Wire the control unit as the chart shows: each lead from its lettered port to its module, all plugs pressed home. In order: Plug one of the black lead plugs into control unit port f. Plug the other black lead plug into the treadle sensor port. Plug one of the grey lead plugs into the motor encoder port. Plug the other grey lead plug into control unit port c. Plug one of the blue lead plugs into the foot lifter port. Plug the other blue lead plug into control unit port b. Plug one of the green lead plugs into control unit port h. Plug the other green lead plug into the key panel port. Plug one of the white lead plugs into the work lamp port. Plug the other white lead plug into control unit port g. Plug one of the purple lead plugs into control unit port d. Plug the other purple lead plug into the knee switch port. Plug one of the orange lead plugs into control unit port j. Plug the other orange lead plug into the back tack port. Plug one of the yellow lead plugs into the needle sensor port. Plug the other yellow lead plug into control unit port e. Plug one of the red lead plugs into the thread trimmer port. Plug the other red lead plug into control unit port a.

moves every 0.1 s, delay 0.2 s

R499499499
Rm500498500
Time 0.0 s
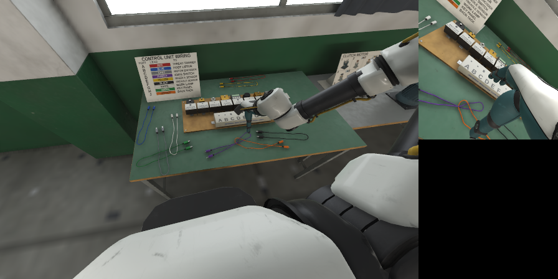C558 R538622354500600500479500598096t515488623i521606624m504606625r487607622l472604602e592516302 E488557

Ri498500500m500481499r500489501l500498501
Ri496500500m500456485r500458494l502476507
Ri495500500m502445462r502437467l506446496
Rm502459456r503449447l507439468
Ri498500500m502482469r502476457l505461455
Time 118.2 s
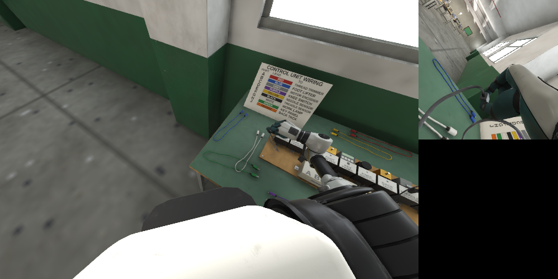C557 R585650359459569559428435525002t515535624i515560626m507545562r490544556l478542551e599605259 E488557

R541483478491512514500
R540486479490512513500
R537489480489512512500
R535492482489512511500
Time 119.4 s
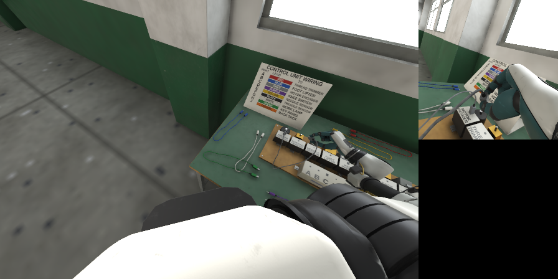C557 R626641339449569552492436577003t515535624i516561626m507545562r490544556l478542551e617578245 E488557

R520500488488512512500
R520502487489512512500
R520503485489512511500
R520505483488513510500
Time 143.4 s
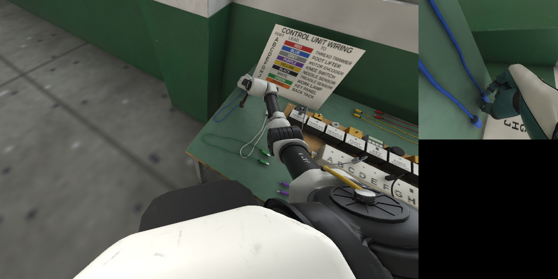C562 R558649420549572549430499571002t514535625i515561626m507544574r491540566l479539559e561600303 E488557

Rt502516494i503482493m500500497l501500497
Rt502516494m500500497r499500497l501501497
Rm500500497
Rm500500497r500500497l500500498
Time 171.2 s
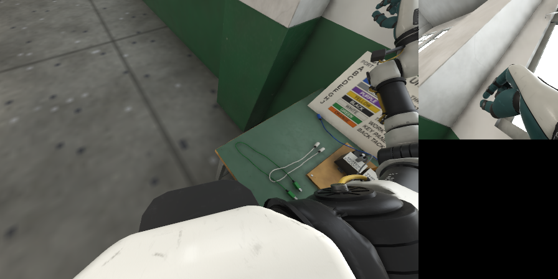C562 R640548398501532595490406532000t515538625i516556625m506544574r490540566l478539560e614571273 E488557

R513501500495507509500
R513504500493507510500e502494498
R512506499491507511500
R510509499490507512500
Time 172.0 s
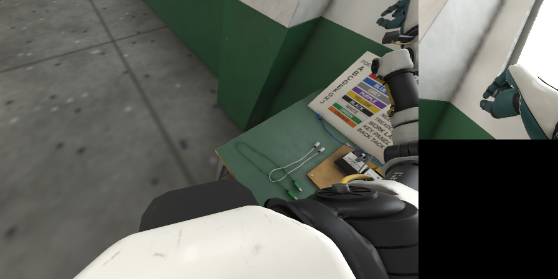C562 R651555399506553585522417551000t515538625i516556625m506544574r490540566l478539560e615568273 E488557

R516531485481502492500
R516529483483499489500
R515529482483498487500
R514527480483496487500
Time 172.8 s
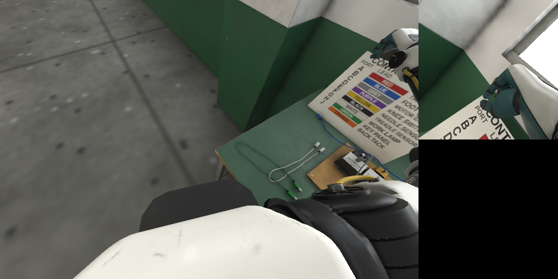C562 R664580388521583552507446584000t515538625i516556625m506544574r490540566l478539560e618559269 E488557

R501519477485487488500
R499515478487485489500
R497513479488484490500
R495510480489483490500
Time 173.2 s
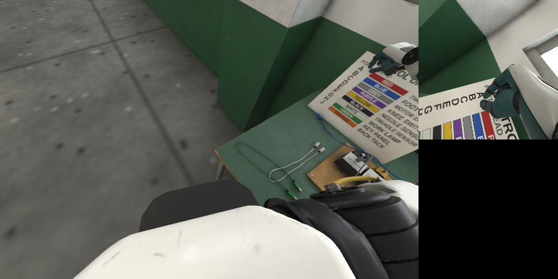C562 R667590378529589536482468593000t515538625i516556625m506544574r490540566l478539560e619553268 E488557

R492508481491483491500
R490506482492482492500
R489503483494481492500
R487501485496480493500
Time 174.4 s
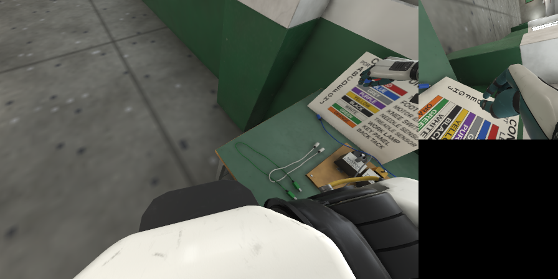C562 R657594367529585545420496559000t515538625i516556625m506544574r490540566l478539560e619539268 E488557

R487491496504489497500e498496502
R488492496504490498500e499497501
R489492496504491498500e499498501
R491493497503493498500e500499500
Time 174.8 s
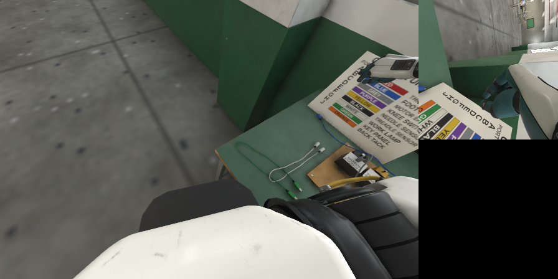C562 R652591367524581554410497544000t515538625i516556625m506544574r490540566l478539560e619536269 E488557

R492494497503495498500e500500501
R493495497502496499500
R495496496
R496497496501499500500
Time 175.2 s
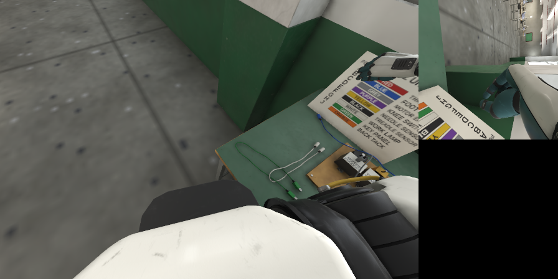C562 R650589368521578560406498535000t515538625i516556625m506544574r490540566l478539560e619536269 E488557

hold
hold
hold
hold
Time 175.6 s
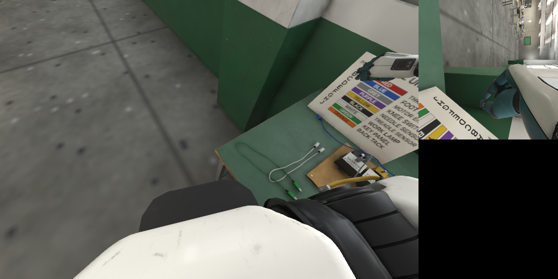C562 R649589368520577561406498534000t515538625i516556625m506544574r490540566l478539560e619536269 E488557

R496508497
R494518497
R494530497
R494537497501501499500
R495543498502502499500
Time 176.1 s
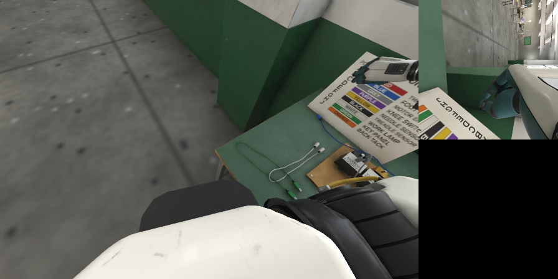C562 R649596368520577561406498534000t515538625i516556625m506544574r490540566l478539560e619540268 E488557

R496545497502504498500
R497546496503505498500
R499547494503505497500
R501546493503505497500
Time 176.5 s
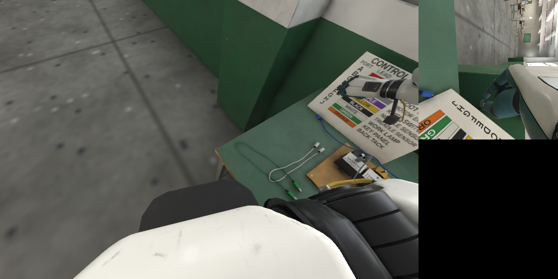C562 R648615367524575562408499538000t515538625i516556625m506544574r490540566l478539560e620551267 E488557

R502543493502504497500
R501538494501503498500
R498531497
R496524498
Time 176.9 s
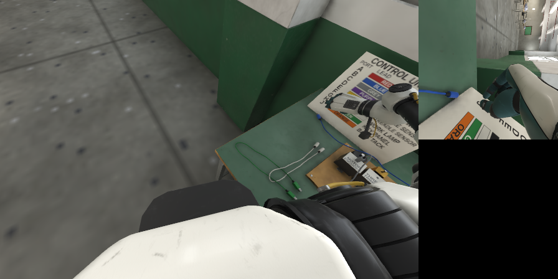C562 R649633366530572562410500543000t515538625i516556625m506544574r490540566l478539560e618565265 E488557

R494517499500500500500
R496508499
R497501499
hold
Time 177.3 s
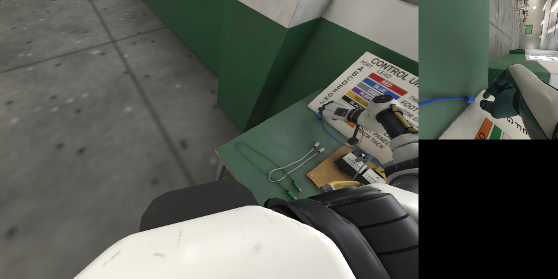C562 R648642366530572562410500543000t515538625i516556625m506544574r490540566l478539560e616573266 E488557

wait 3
R499496499
R499496500
hold
hold
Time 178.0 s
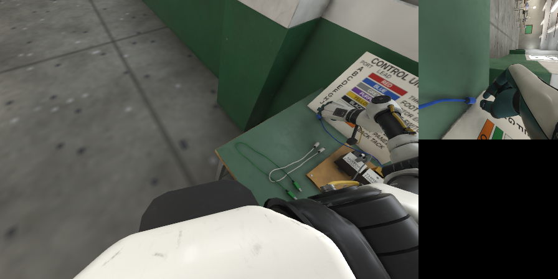C562 R648641366530572562410500543000t515538625i516556625m506544574r490540566l478539560e616573266 E488557

R499498498
hold
Rt500491500i499509500
hold
hold
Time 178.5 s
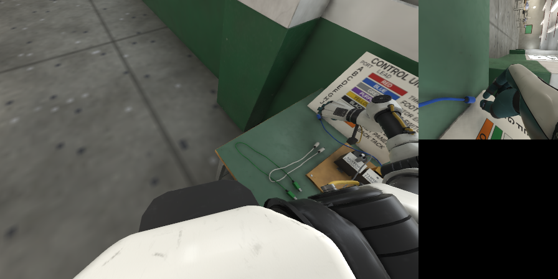C562 R648641366530572562410500543000t515537625i516557625m506544574r490540566l478539560e615574266 E488557

hold
hold
hold
R500500498
R501504498500499500500
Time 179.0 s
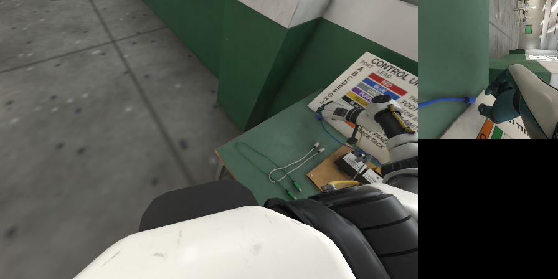C562 R648641366530572562410500543010t515529625i515564625m506544574r490540566l478539560e615574266 E488557

R502508498500498500500
R501511499
R499511499500499500500
R498510499
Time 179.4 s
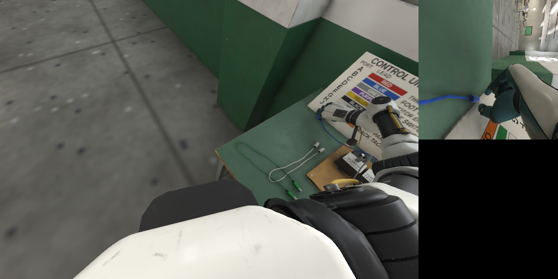C562 R650645366529572563409500542010t515529625i515564625m506544574r490540566l478539560e612578270 E488557

R498507498
R498505498
R498501498
R498499498
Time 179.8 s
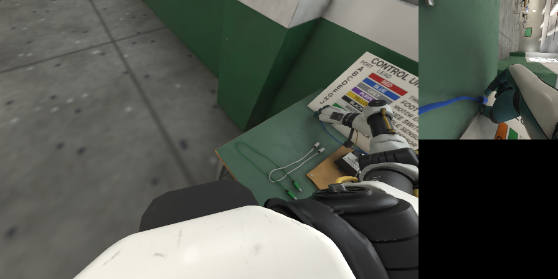C562 R650649366528572563409500541010t515529625i515564625m506544574r490540566l478539560e610581273 E488557

Rt500499500i500501500
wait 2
R498499498t501505500i501496500
hold
Ri500495500
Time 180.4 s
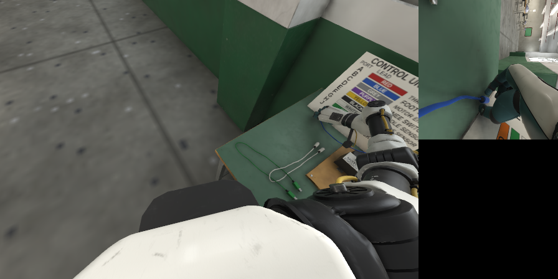C562 R650649366528572563409500541010t514529624i515564625m506544574r490540566l478539560e609581274 E488557

R498500498t500505500i500494500
Rt500505500i501493500
Rt501503499i501495498
Rt501509497i502489496m500500498r500501498l501501498
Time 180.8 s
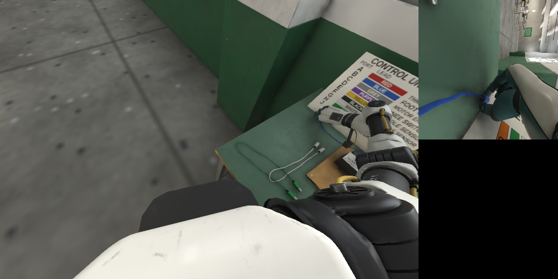C561 R650649366528572563409500541004t515534625i515562627m506544574r490540566l478539560e609581274 E488557

Rt502515494i503483493m500500497r500500497
Rt502516494i503482493m500500497r500500497l501500497
Rm500500497r500500497l501500497
Rm500500497r500500497
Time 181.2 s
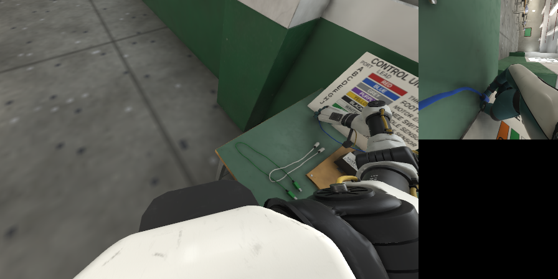C562 R650649366528572563409500541001t515536624i515561626m506544572r490540564l479539558e609581274 E488557

Ri503482494m500500497r500500497l500500498
Rm500500497r500500497l500500498
hold
Rm500500497r500501497l500501498
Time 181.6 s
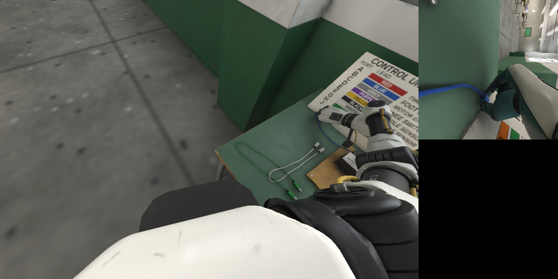C562 R650649367528572563409500541001t516537623i515561626m507544568r490540560l479539555e609581274 E488557

hold
Rm500500497l500501498
hold
R498498497t500513496i503482493m500501497r500501499l500501499
R498497497
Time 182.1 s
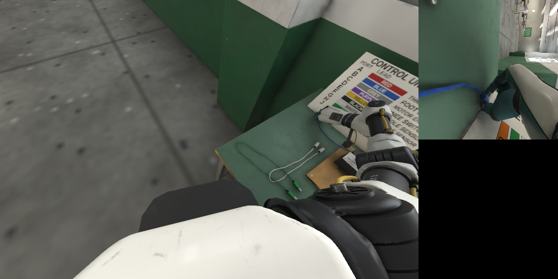C562 R650649366528572563409500541001t516537623i515561626m507544564r490541557l478541552e609581274 E488557

R499496498
R501491498500500499500r499501499l500501499
R504484497501500498500t500510497i502487496
R505473495500498496500t500506498i501492497r499501499
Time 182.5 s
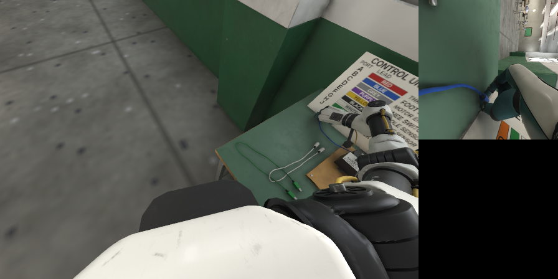C562 R650648366529572563409500541002t515536624i516560625m507545562r490542556l478542551e610581273 E488557

R503465493498494494500m500500501r500501500l501500500
R501465491496490492500l501499501
R502472489495488491500i501492498
R504477487494487489500
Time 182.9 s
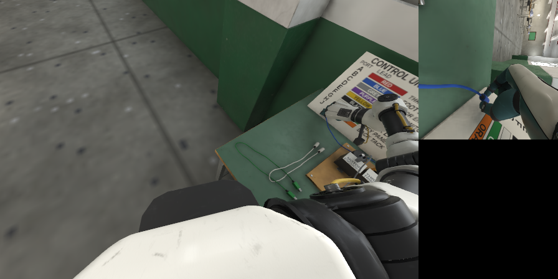C562 R652638364529572563406508534003t515535624i516560625m507545563r490543556l478542551e615572268 E488557

R507480487494486488500
R508478487494486488500
R508475488493487489500
R504471490493487489500
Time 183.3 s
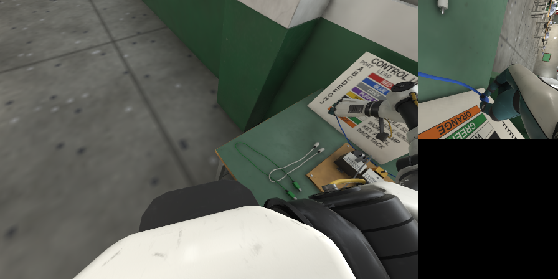C562 R655630360529572563404525515003t515535624i515560626m507545563r490543556l478541551e617565268 E488557

R500469492493487489500
R497469494493488490500
R495472495494490492500
R495478496495493493500
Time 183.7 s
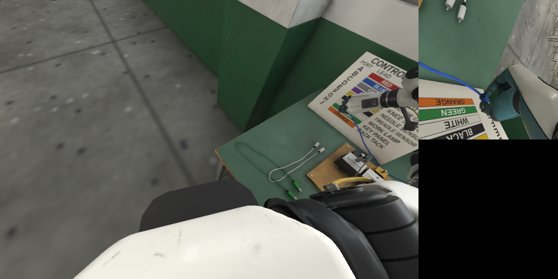C562 R657619357528574561408540495003t515535624i515560626m507545563r490543556l478541552e618559268 E488557

R496483496496495494500
R497488496498497497500
hold
hold
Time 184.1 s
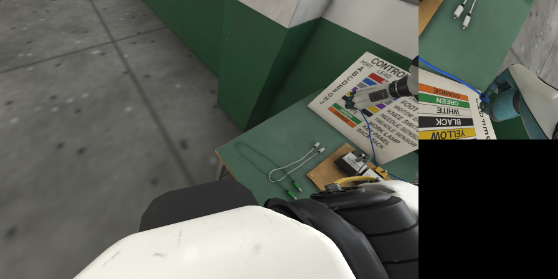C562 R656612357529575559413546485003t515535624i515560626m507545563r490543556l478541552e619556268 E488557

hold
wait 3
R496498497
R496499497
hold
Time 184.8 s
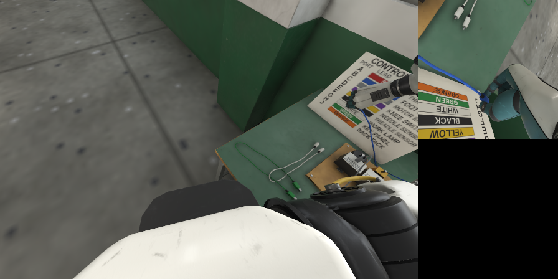C562 R656612357529575559412546485003t515535624i515560626m507545563r490543556l478541552e619555268 E488557

hold
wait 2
R497497497
R497493497
R498487497e499498500
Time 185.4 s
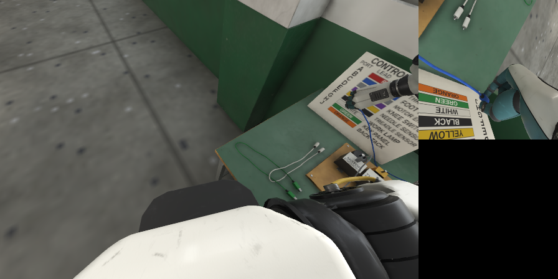C562 R656612357529575559412546485003t515535624i515560626m507545563r490543556l478541552e619554268 E488557

R498480497e498497501
R498473497e497492500
R497472496e497489501
R498471497e497487502
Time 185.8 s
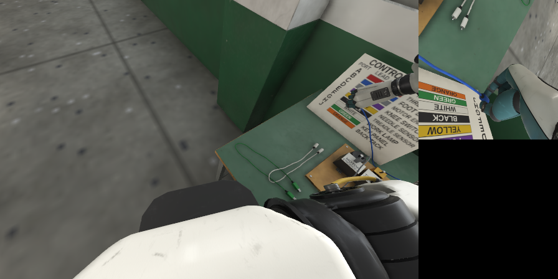C561 R655610358529575559412546485003t515535624i515560626m507545563r490543556l478541552e619556269 E488557

R498475497e496489503
R498476498e496488503
R497476498e496486503
R497475498e496485503
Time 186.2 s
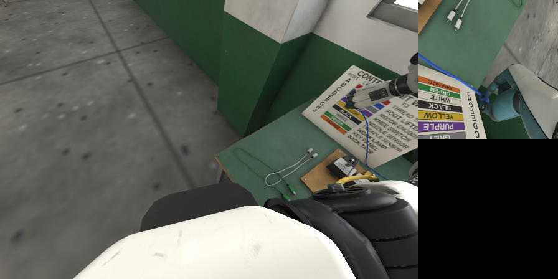C559 R655611361529575559412546485003t515535624i515560626m507545563r490543556l478541552e617559272 E488557

R498476498e496485504
R498476498e496484504
R497476498e496483504
R498476498500500499500e497482504
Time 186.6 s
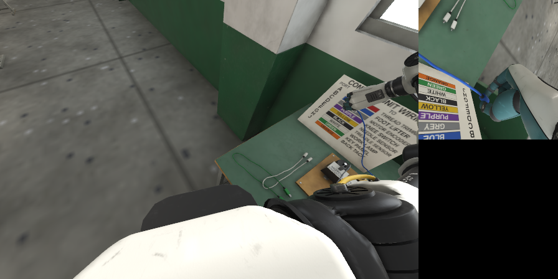C558 R654611363529575559412546485003t515535624i515560626m507545563r490543556l478541552e616562275 E488557

R498475498e497482504
R498477498e497483504
R497480498e497484504
R497484498e497485504
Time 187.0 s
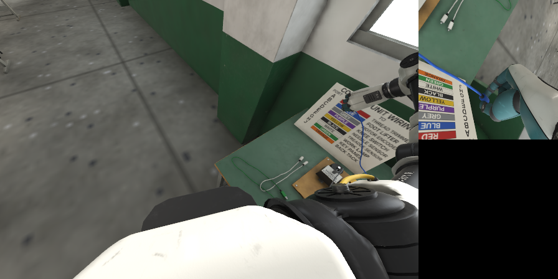C558 R654612364529575559413546485003t515535624i515560626m507545563r490543556l478541552e615564277 E488557

R498489497e497490503
hold
hold
R497498498500500500500
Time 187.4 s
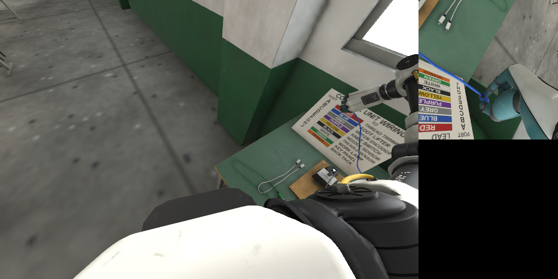C557 R654614365529575559413546485003t515535624i515560626m507545563r490543556l478541552e614566278 E488557

hold
hold
hold
hold
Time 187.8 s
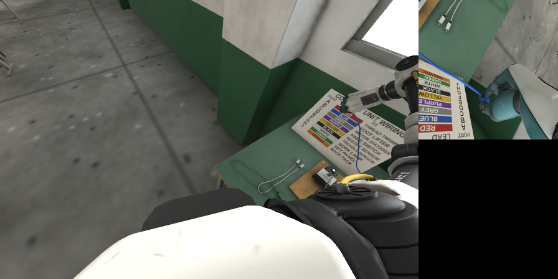C557 R654614364529575559413546485003t515535624i515560626m507545563r490543556l478541552e614566277 E488557

hold
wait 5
R498488497499503502500
R499479495498506505500
R499470490497509508500
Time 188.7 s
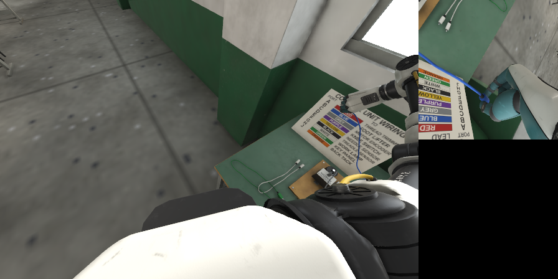C557 R654613364529576558412545485003t515535624i515560626m507545563r490543556l478541552e614565278 E488557

R498468485495510510500
R496467480492511511500
R494470476489511511500i502490497
R493476472486511509500t500506498i502491497
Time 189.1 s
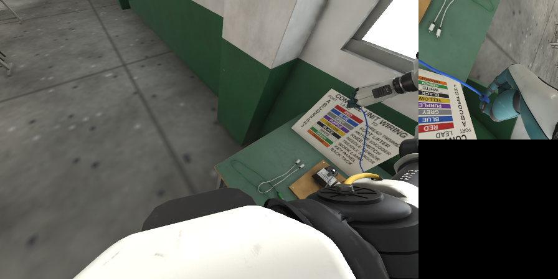C557 R654603361527582551406535494003t515535624i515560626m507545563r490543556l478541552e615561278 E488557

R492484470485509507500t500507498i502490497
R490493469483507504500t500506498i501491497
R489499469481506502500t500509498i501490497
R488505470480504500500t500507498i501492497
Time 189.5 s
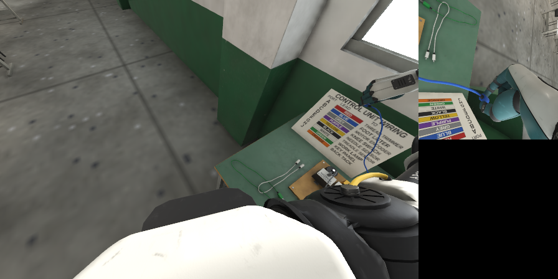C557 R652595348522593528403522502003t515534624i516560626m507545563r490543556l478541552e617556276 E488557

R488509471480503499500
R488512471480502498500
R488514471481501497500t500508498i501491498
R487516471481500496500t500507498i501492498
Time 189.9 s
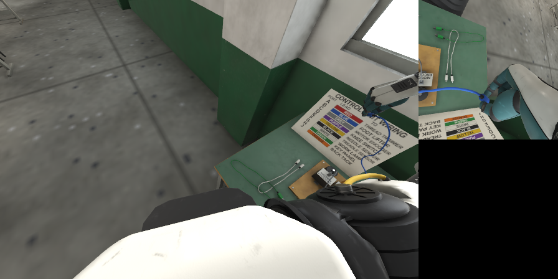C557 R649598338523597504403523501003t515534624i516560625m507545563r490543556l478541552e617555274 E488557

R488517470481500496500t500508498i501491497
R488518469481499496500t501509497i502489496
R488520468480499496500t501511497i502488496
R487521467480498496500t501513496i502487495
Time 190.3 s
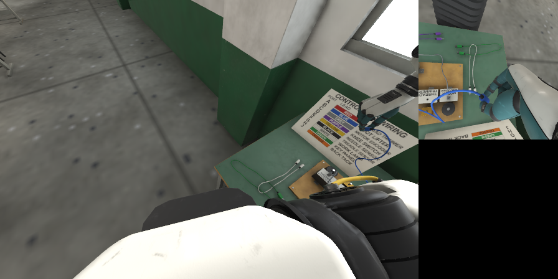C557 R645606324529592475404528493003t515534624i516559625m507545563r490543556l478541552e619550271 E488557

R487523466481498497500t501511497i502488496m500500499l500501499
R488524462481497497500t501509498i502490497e499491502
R489525459481497498500t501511497i502488496e499492503
R490525459483497499500t501513496i502487495e498492506
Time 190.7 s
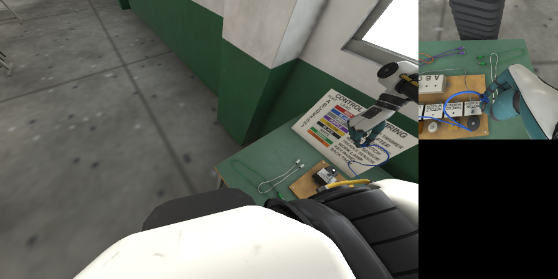C557 R641616310535580452406529482003t515535624i516559625m507545563r490543556l478542551e619549271 E488557

R491525459484497500500t501514495i502485494e499498503
R492524460487497500500t502516494i503483494e500505500
R494525458489498501500i503484494e501510498
R497526457491499502500e501507498
